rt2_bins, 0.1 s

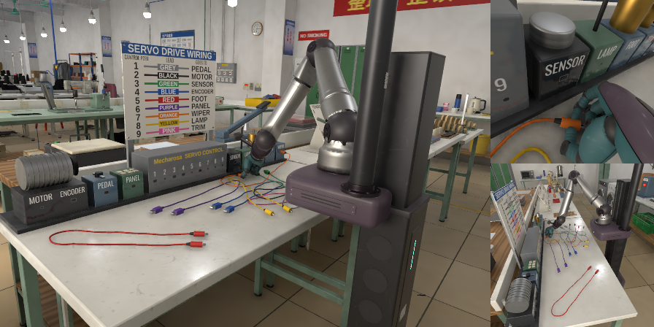R 544 -125 -4, 31 22 -93, 59 -81 0, 3, tips 18 34 106, 19 59 107, 6 44 63, -10 42 57, -22 41 51. Base. Camera -344 893 403, 63 -74 -25, -75 -66 4

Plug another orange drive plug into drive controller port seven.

0 127 128 140 127 131 135 254 128 130 128 129 126 127 128 129 127 128 129 127 128 128 128 128 128 128
